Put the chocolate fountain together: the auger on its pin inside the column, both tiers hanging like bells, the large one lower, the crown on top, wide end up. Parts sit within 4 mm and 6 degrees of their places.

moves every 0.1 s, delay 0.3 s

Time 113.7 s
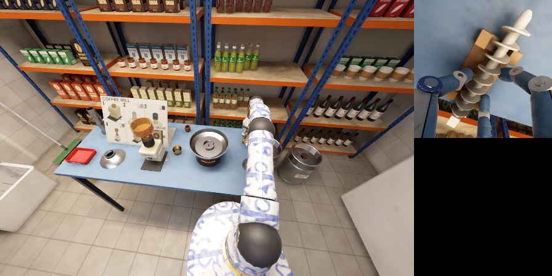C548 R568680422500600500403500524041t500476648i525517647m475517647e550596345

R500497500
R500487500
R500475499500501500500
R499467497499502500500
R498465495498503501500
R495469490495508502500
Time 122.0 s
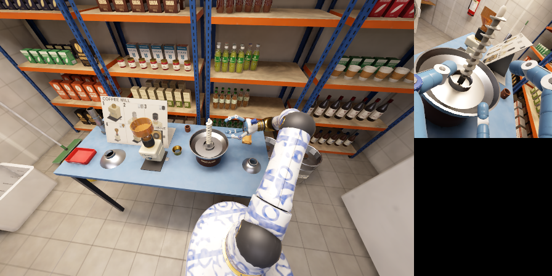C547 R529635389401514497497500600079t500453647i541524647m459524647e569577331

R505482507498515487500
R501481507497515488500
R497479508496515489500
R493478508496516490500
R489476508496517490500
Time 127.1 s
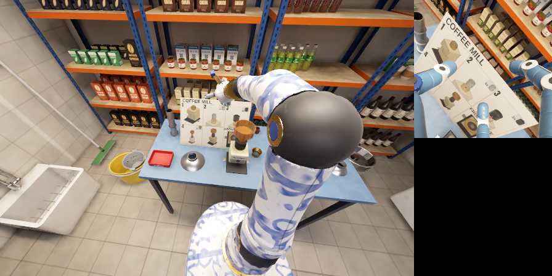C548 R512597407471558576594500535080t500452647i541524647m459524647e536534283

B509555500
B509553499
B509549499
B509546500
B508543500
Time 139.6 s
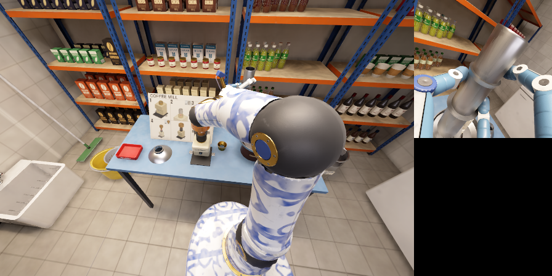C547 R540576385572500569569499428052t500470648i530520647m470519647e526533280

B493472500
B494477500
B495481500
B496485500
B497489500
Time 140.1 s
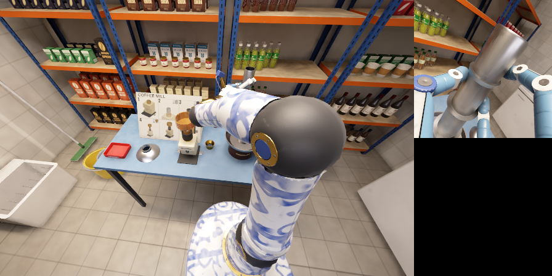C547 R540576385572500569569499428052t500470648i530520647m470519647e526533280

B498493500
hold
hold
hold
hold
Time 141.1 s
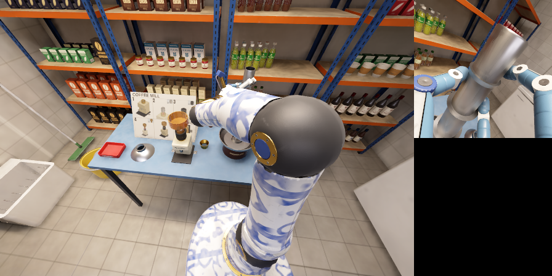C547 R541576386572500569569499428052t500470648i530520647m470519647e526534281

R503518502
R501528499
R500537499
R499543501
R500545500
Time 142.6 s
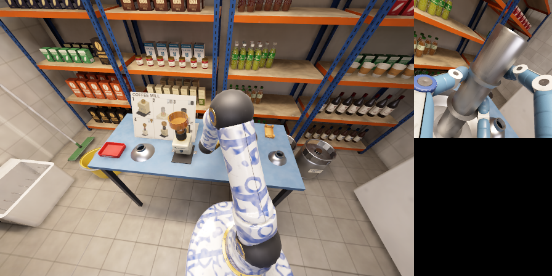C548 R546623393572500569569499428052t500470648i530520647m470519647e513551315

R500509500
R500508500
R500505500
hold
hold
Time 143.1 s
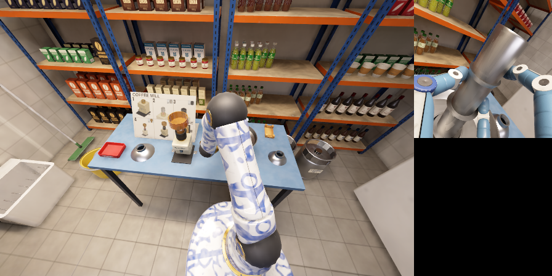C547 R546630393572500569569499428052t500470648i530520647m470518647e512555319

Rt500509497i497494499m503495499
Rt500501500i499500500m499500500
Rt500499500i501500500m499500500
Rt500499500i502501500m498500500
Rt500498500m497501500
Rt500498500i503501500m496501500
Rt500490499i506502500m492503500
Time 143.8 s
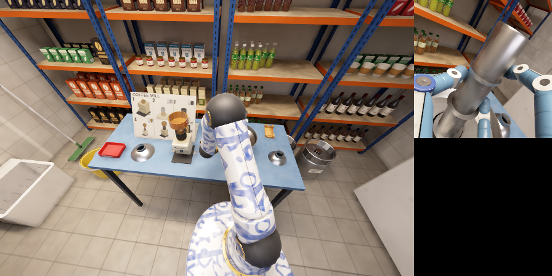C547 R546631393572500569569499428054t500468648i531520648m471520647e511556320

Rt500492499i505501500m494502500
Rt500496499i503500499
Ri499499499m497500499
Ri498498499m498499499
hold
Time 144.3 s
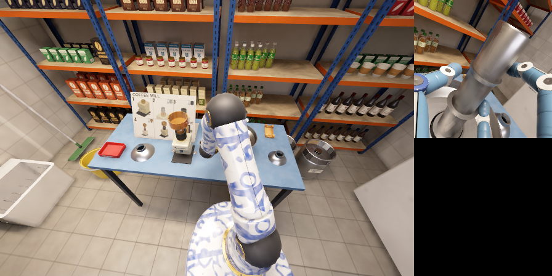C547 R546631393572500569569499428069t500459647i537522648m464522647e511556320

Rm498498500
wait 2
R490500491
R481500482
R474500477i499500500m500499500
R472500474m502500500
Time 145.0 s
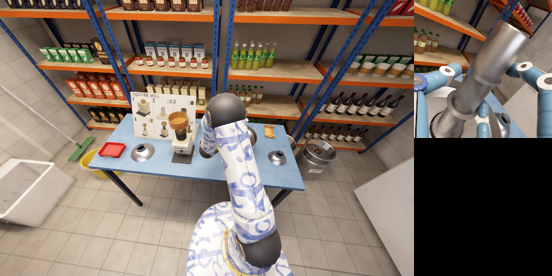C547 R546631392572500569569499428068t500459647i535520647m462522646e511556320

R466500471m503499500
R460501468m503499500
R455503468500499501500
R452504470499496502500m502500500
R451504472498493502500
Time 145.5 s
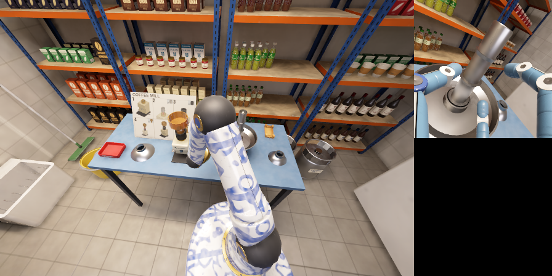C547 R530631379572500570570499428066t500459647i535520646m463521646e505555316

R451504474498490502500
R450505476497488502500
R449505477496488503500
R449506479496487503500
R449507481495485503500
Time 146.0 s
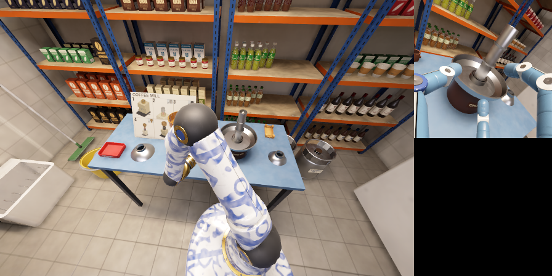C547 R505634364562504578578499438065t500459647i535520646m465520646e494555308

R449508485494484503500e492501492
R449508488494483504500
R451509493493482503500
R453509497492482503500
R456510502492482503500
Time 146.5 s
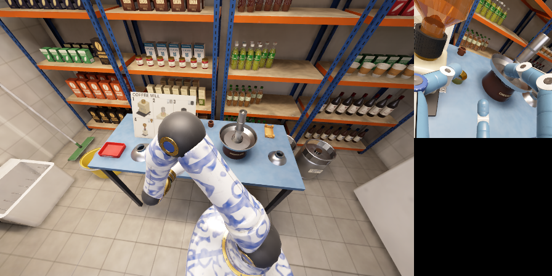C547 R477638355540515590592499460065t500459647i535520646m465520646e488555302

R458511506492482502500
R460511510491481501500
R462512514491481501500
R464513519491482501500
R465514524490482500500
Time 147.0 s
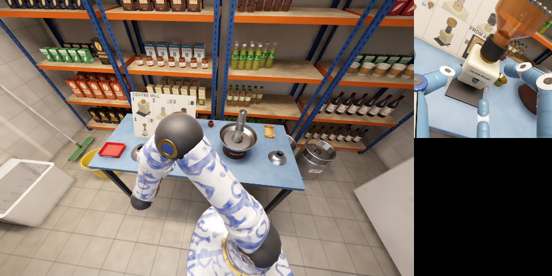C547 R453644355510529595599499490065t500460647i535520646m465520646e487555300

R466515529490482499500
R467516532490482498500
R466516535490482498500
R465516537490482498500
R464516539491483497500
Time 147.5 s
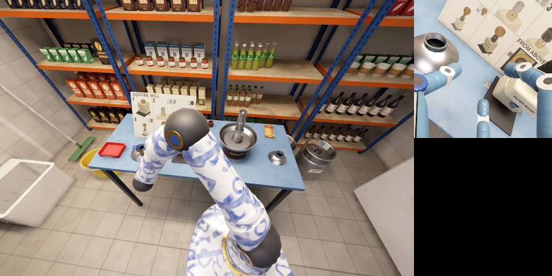C547 R432652366482545588598499521065t500460647i535520646m465520646e490557306

R465516539491485497500
R467515538493487497500
R470513535495489498500
R476510527496492499500
R484506519498495499500
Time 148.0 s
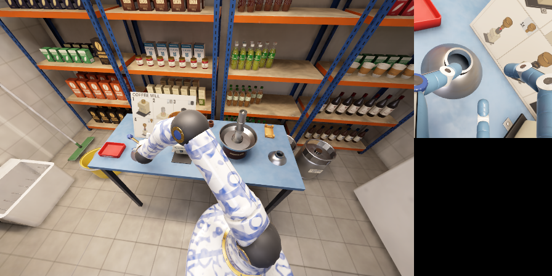C547 R412661385463560571588500547065t500460647i535520646m465520646e490566317

R493502510
R498500504
R500499502500500501500
hold
Rt500490499i504502500m506496500
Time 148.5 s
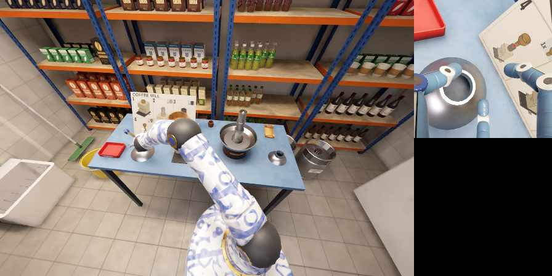C547 R403665394458564564583500555065t500460647i535520646m465520646e485576321

Rt500485500m504497502
Rt500485500i504502500m504497502
Rt500489500m504497502
Rt500491500m504498501
Rt500493500m504498501
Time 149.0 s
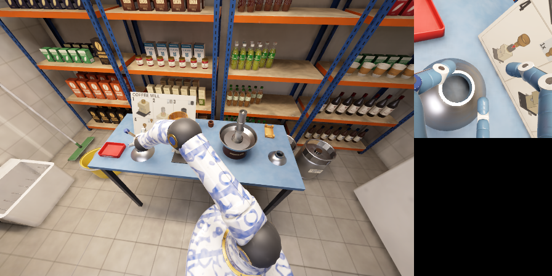C547 R403665395458564564583500555071t500448647i537522646m469518647e485576321

Rt500494500m505497500
Rt500495500m506497500
Rt500496500m506496500
Rt500496500m506496499
Rt500496500m507496499
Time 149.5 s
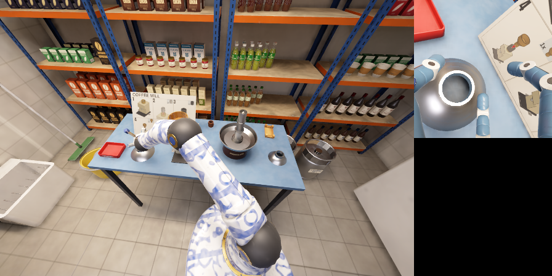C547 R403665395458564564583500555076t500435647i539522646m475514649e485576321

Rt500496500m507496498
Rt500496500m507496498
R501501500t500496500m507496498
R506507500t500496500m507496498
R510514499t500496500m507496498
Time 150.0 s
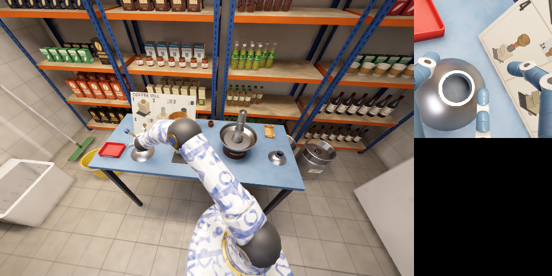C547 R403665395458564564583500555073t500429647i539522646m484509648e485576321

R510518500t500495499m507496498
R506520500500500499500
R503519500
R501515500t500499500
R501508500
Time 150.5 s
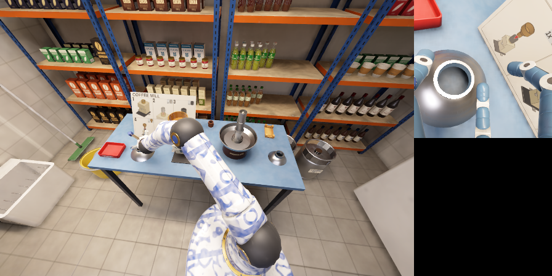C547 R406671395458564564583500555070t500422646i539522646m494503645e486578324

hold
R500500499
hold
Rt500508501
Rt500509502
Rt500509501
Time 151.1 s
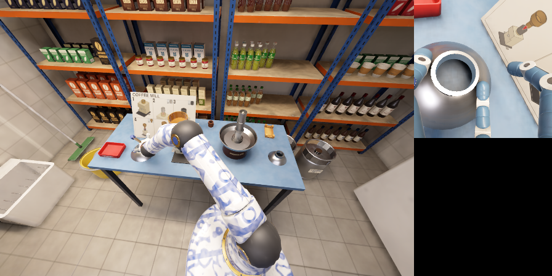C547 R407676395458564564583500555070t500420646i539522646m496502644e486582326

Rt500510501
Rt500510500
Rt500511500
Rt500512499
Rt500513499m499496498
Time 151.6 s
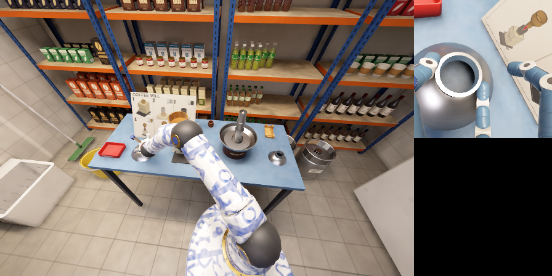C547 R406676395458564564583500555062t500432648i539522646m496502644e486582326

Rt500514499m498492498
Rt500516499m500491497
Rt500518499m502490496
Rt500519499m504489496
hold
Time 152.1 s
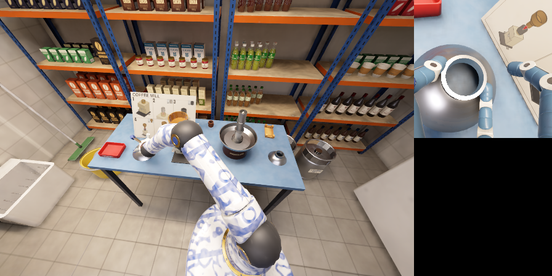C547 R407676395458564564583499555059t500440646i539522646m496508645e486582326

R500498500
R500487500
R501474499499499500500
R504461495500492500500
R507453489500485500500
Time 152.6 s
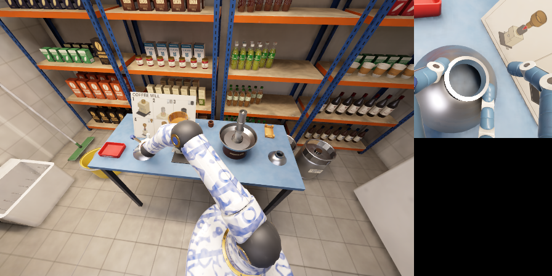C548 R407676395458564564583499555059t500444646i539522646m497511645e486582325

R512445483500482500500
R513440477499481500500
R515438475499482500500
R515438474499484500500
R518439475500485500500
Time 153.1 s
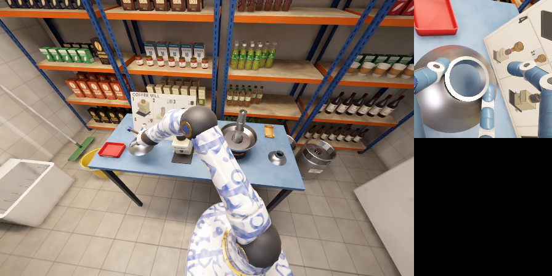C548 R410653389446564554570499571059t500444646i539523646m496511646e495565321

R521439476500486500500
R529441480499487500500
R535444483499488499500
R543449489499489499500
R548453493499490499500
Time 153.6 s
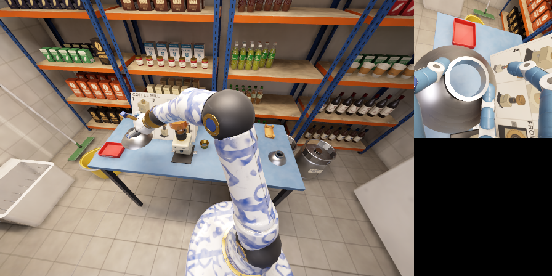C548 R418621375433564537548499588059t500444646i539523646m496511646e510545303

R554458498499492500500
R558463502499494500500
R561468506499495500500
R562472509500496499500
R564476512500497499500
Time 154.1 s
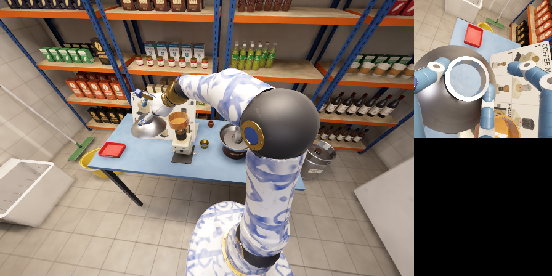C547 R443596371428564525533499595059t500444646i539522646m496511646e524535287

R565479513
R566483515499499500500
R566486516
R566489518
R566492519
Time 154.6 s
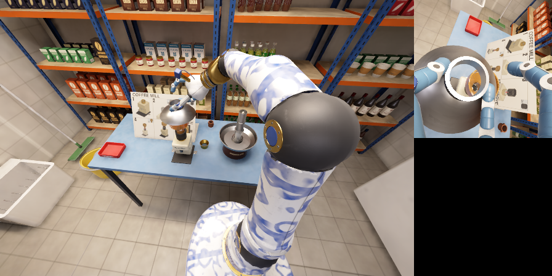C548 R475583376427564522528499596059t500444646i539523646m496511646e531534282

R566497519
R566501520
R565507521e516515534
R564513523
R559520523500501500500
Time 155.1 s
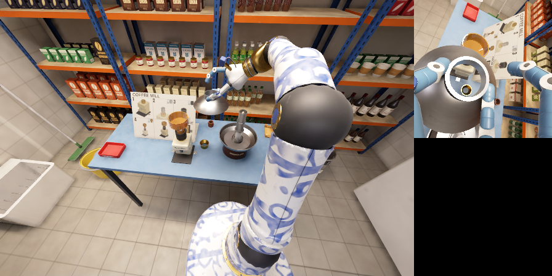C547 R509578385426564521527499596059t500444646i539522646m496511646e537536291

R554526522
R542526518
R530525514
R519524510
R511523506
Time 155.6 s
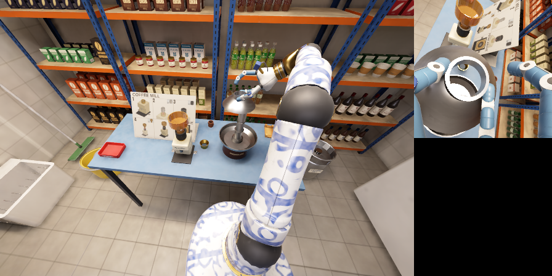C547 R540587396426564522528500596059t500444646i539523646m496511646e548546309

R505521503
R502519501
R501511500
hold
hold
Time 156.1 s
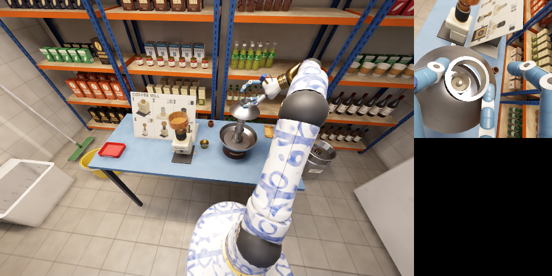C548 R547599400426564522528499596059t500444646i539523646m496511646e554552316

hold
R497507499502500500500
R495516499503500500500
R496524498502500500500
R499528499
R500529500
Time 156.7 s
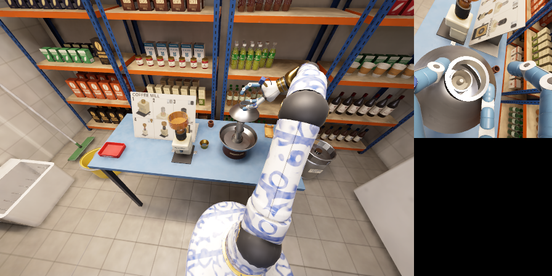C548 R547602400427564523528498596059t500444646i539523646m496511646e554552316

R500527500
R500521499
R500515499
R500508500
hold
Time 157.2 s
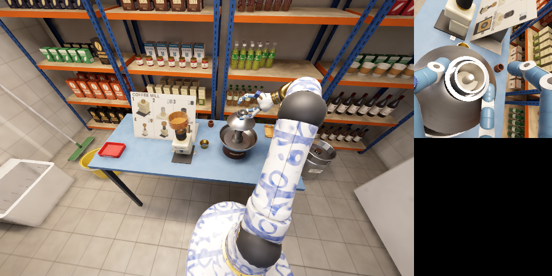C548 R546617400426563524528496596059t500444646i539523646m496511646e554554318

hold
hold
R501499499
R502500499501500500500
R502502499
R501503500
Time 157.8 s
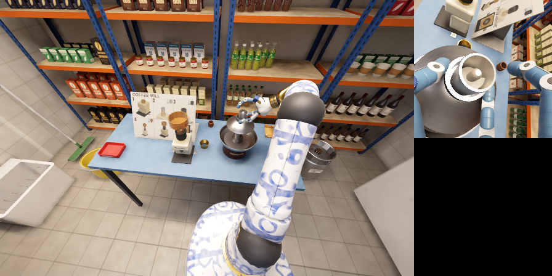C547 R546621400427564524528496596059t500444646i539523646m496511646e555554319

R500503500
R500503500
hold
hold
hold
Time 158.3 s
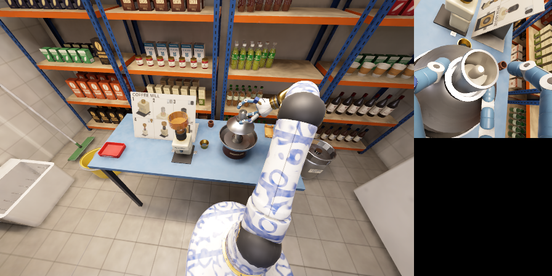C548 R547622400427563525528495596059t500444646i539523646m496511646e555555319

R500508500
R500516500
R500522500
R499523499
R499522499
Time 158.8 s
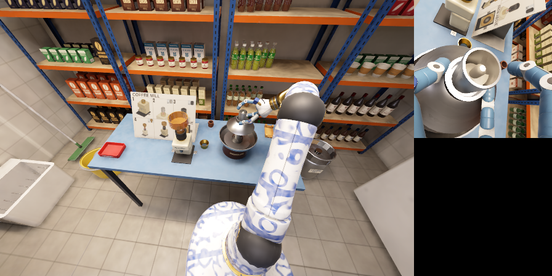C547 R547624400427563525528496596059t500444646i539523646m496511646e555555319

R500518500
R500514500
R500510500
R500505500
hold
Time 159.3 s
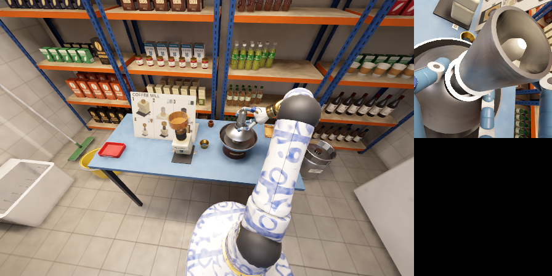C548 R546635400427563525528495596059t500444646i539523646m496511646e557559322

hold
Rt500500501m501498499
hold
hold
Rt500501500m501498499
hold
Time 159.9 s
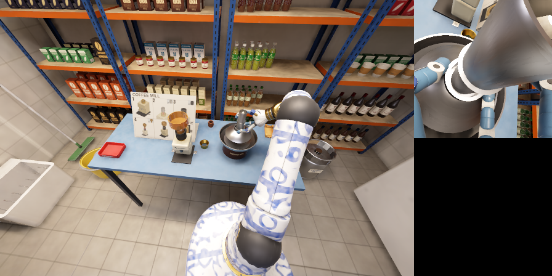C547 R546638400427563525528496596060t500444646i539523646m496512646e557560323

hold
R500499499t500501500m500499500
R500497499t500500501m500500501
R500495500t500499500i501501500m499500500
R500493500t500498500i502501500m499501499
R501492500t500498500i503502500m498501499
R502491499t500497500i503502500m497502500
R506491498t500493500i507504500m487504501
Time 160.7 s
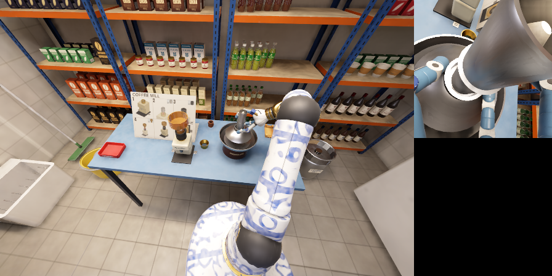C547 R547637400427563525528496596062t500441647i539523646m495513646e557559323

R509490497t500488499i511506500m476507501
R513490496t500486500i515508500m469510501
R514490496t500485499i515508500m467513500e502500499
R509494498t500492500i509505500m472513500
Rt500498500i503502500m477511500
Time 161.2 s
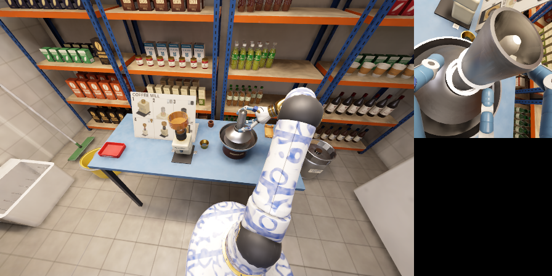C547 R549632399427563525528496596080t500433647i546527647m484516646e557558321

R500500500t500503500m486507499
Rt500504500
R502499499t500510500i498499500m501499500
R510496497t500515500i493496500m508495500
R520493493499500498500t500515500i490494500m510494500
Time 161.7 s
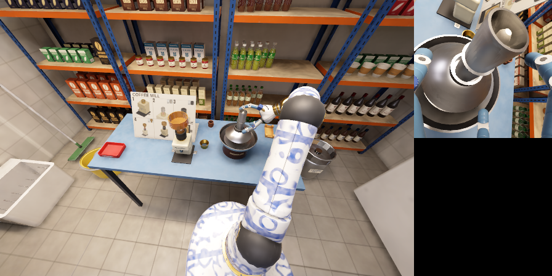C548 R552630398427563525528496596126t500421647i559534647m443533647e558558321

R530495488497500493500t500510500i490494500m510494500
R537499483495499488500t500506500i490494500m510494500
R540504480495498485500t500505500i490494500m509495500
R542508478495498484500t500506500i496498500m504498500
R541511478495498484500t500508500i496498500m503498500
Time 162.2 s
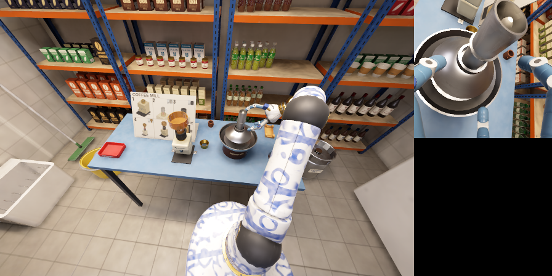C547 R560628395430567524528496596101t500439647i550529647m451528647e560557320

R540515479495498483500t500509500i497499500m502499500
R536520482495497483500t500499500i496498500m503498500
R531524485494497482500t500505499i488493498m511493498
R526529490495497482500t500504500i499499500m501500500
R523533493496496482500t500508499i494496499m506497499
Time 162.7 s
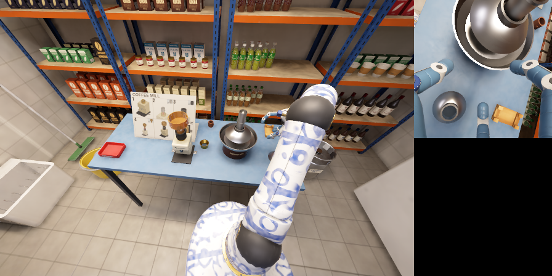C547 R582633384450585515524497597081t500450647i541524647m459524647e561556318

R521538496496496482500t500501500i505503501m495503501
R520541498496496482500
R520539499496496484500
R521534498497496486500m498501500e492514516
R518525499498497489500
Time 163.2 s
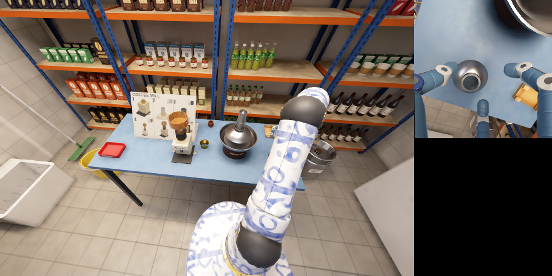C547 R597650379478597506517498598068t500456646i535520646m465520646e559559322

R513516499499498493500
R507507499500500496500
R503502499500500498500
hold
hold
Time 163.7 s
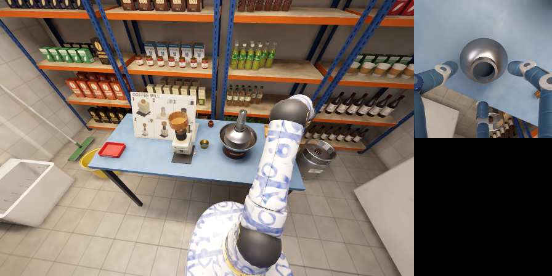C548 R608665378498600500511500599076t500454647i539523647m460523647e557565328

R500509502t500505500i495497500m504497500
R499517504
R499521504t500505500m504497500
R500519502i497498499m503499499
R500517501t500508499i491494498m510495498
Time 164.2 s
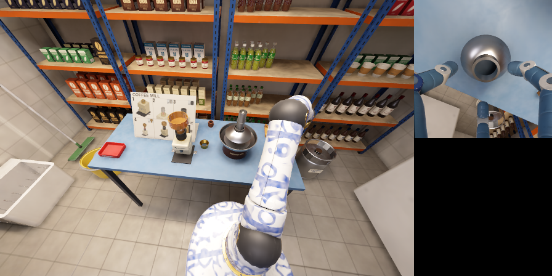C547 R608667378500600500511500599074t500455647i539522647m461522647e556566329

R499514501t500502500i497498500m503499500
R499509500i501501500m499500500
Rm497502501
hold
hold
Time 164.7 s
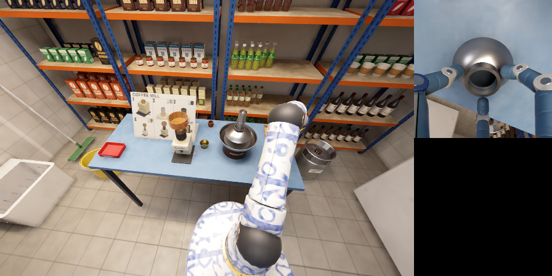C548 R608677379500600500511500599055t500463646i530517646m470518646e558571332

Rt500503500i498499500m502499500
Rt500505500i496498500m504497500
Rt500505500m504497500
Rt500505500i496498500m504497500
Rt500505500i497498500m504498500
Rt500505500i497498500m504498500
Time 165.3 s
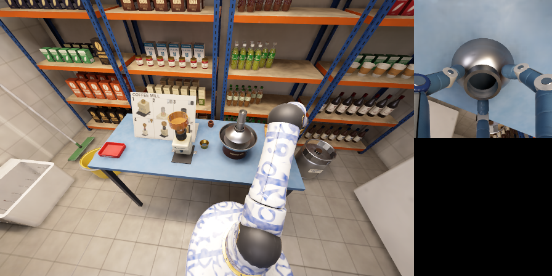C547 R608678379500600500511500599055t500465647i531518646m469518647e558572332

Rt500499500i497498500m501499500
Rt500499500i497498501m499500500
Rt500504499i498498500m504498499
Rt500511497i490494496m512493496
Rt500517494i482490492m520489492
Rt500518493i480488490m522487490
hold
